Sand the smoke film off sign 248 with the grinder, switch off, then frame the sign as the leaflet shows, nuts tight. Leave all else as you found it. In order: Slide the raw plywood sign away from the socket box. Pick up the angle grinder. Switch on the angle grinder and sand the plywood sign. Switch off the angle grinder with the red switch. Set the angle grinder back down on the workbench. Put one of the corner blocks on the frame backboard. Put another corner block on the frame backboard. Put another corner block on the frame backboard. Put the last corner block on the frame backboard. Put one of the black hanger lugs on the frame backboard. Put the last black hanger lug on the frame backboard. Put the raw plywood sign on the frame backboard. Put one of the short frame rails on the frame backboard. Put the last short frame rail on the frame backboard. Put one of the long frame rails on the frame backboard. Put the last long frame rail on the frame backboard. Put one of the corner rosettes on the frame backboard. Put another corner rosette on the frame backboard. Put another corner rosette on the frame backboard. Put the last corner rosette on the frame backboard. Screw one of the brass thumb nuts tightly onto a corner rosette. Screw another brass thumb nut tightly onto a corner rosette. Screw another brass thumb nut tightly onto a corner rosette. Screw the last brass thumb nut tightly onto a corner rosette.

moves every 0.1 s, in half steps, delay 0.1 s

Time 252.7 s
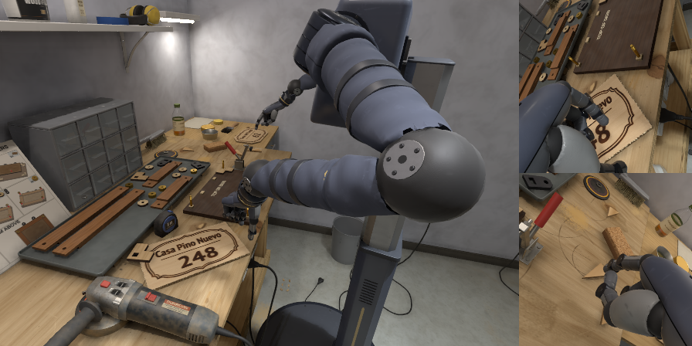C526 R516606582500600500403500525000t533578594i529609622m505540564r490538559l478537554e609519572 L495614399500600500543500410029t515484625i515423626m506457574r490460566l479461560e543532316

L480502503500504500500t500509500i500491500
L456504506500510500500t500514500i500486500
L429506509500514500500
L409508511501518498500
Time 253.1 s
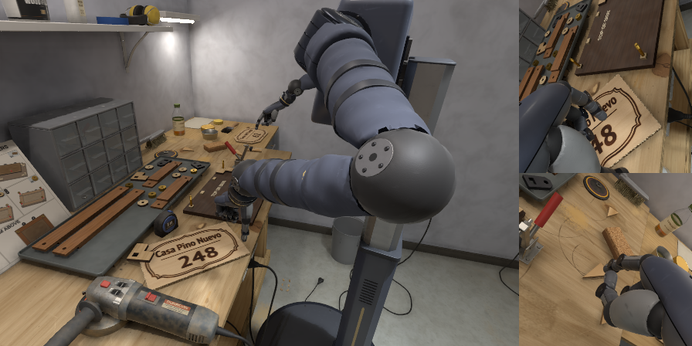C526 R516606582500600500403500525000t533578594i529609622m505540564r490538559l478537554e609519572 L489614400500600500539500408044t515493625i515412626m506457574r490460566l479461560e536533315

L403510510501520498500e358472512
L404510509500518500500e404498521
L406510509499518502500e448538526
L407512512501518503500e467564535
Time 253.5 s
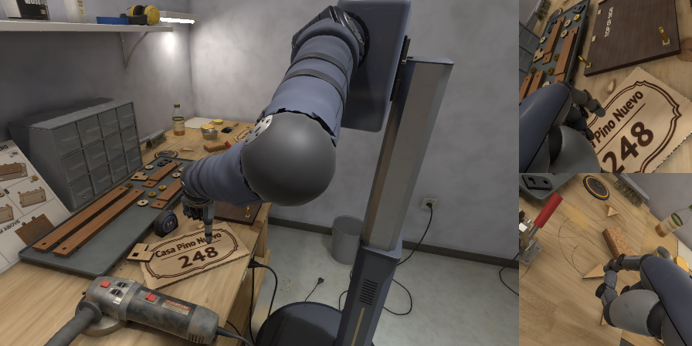C526 R515606582500600500403500525000t533578594i529609622m505540564r490538559l478537554e609519571 L467617402501600499525499403050t515498625i515409626m506457574r490460566l479461560e509530318

L406516514502520501500e470576544
L404520513502520501500
L404524513502520501500
L404526513499518502500
